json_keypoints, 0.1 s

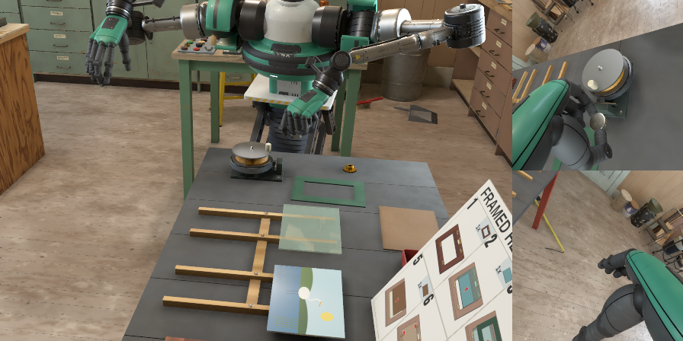R 489 -347 245, 0 0 -100, 100 0 0, 96, tips 15 -12 123, 21 106 124, 4 106 125, -13 107 122, -28 104 102. L 386 108 91, -1 1 -100, -72 69 1, 9, tips 18 -30 106, 18 -64 108, 7 -45 62, -10 -43 56, -22 -41 51. Base. Camera 1649 354 644, -86 -24 -45, -28 96 3
{"right": {"points": [488.5, -347.2, 364.9, 430.5, -347.2, 244.9, 546.5, -347.1, 244.9], "thumb": [14.9, -12.0, 123.1], "index": [21.1, 105.6, 124.2], "middle": [3.9, 106.3, 125.3], "ring": [-12.6, 106.7, 121.6], "little": [-28.2, 104.3, 102.2]}, "left": {"points": [386.8, 107.4, 210.5, 375.2, 118.2, 90.7, 396.5, 97.9, 90.4], "thumb": [18.4, -29.7, 106.0], "index": [17.6, -63.5, 108.2], "middle": [6.6, -45.0, 62.4], "ring": [-9.9, -42.8, 55.6], "little": [-21.6, -41.4, 50.7]}, "base": [0.0, 0.0, 0.000]}

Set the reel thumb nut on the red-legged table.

{"right": {"points": [488.8, -348.0, 364.3, 430.7, -348.0, 244.4, 546.7, -348.0, 244.3]}, "left": {"points": [381.5, 120.4, 191.2, 374.6, 128.4, 71.3, 386.0, 112.0, 71.2], "thumb": [18.7, -38.4, 102.3], "index": [19.3, -52.5, 103.1], "middle": [6.6, -45.0, 62.3], "ring": [-10.0, -43.1, 55.2], "little": [-21.0, -40.6, 51.5]}}
